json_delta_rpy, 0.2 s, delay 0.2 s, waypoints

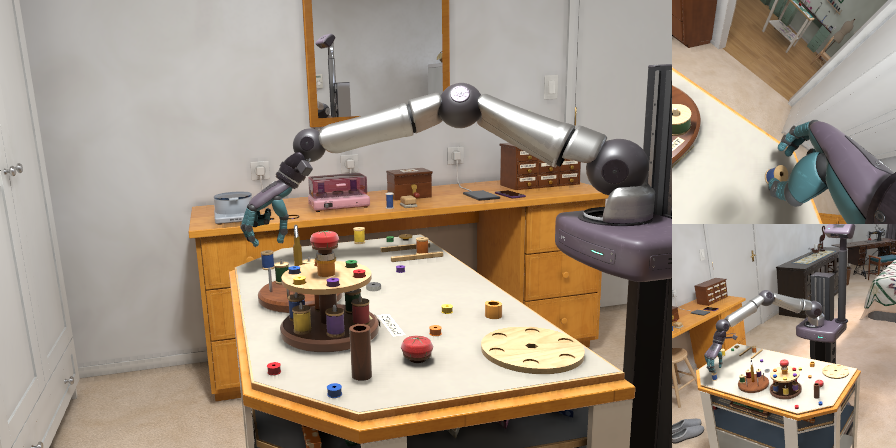R 755 -280 90, 0 0 -100, 100 -1 0, 42, tips 15 19 124, 24 75 125, 7 75 125, -9 40 66, -22 39 60. Base. Camera 854 1082 432, -18 -96 -23, -98 20 -5

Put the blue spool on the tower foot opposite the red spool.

{"arm": {"position": {"x": 1.8, "y": -23.6, "z": -8.2}, "rotation": {"roll": -0.4, "pitch": 0.2, "yaw": -3.0}, "grip": 0.44, "thumb": {"thumb_x": 0.1, "thumb_y": -0.2, "thumb_z": 0.0}, "index": {"index_x": 0.0, "index_y": 0.1, "index_z": 0.0}, "middle": {"middle_x": 0.0, "middle_y": 0.1, "middle_z": 0.0}, "ring": {"ring_x": 0.0, "ring_y": 0.0, "ring_z": 0.1}, "little": {"little_x": 0.3, "little_y": 0.1, "little_z": -0.6}}, "base": {"forward": -0.5, "left": -0.8, "turn_left": 0.0}}
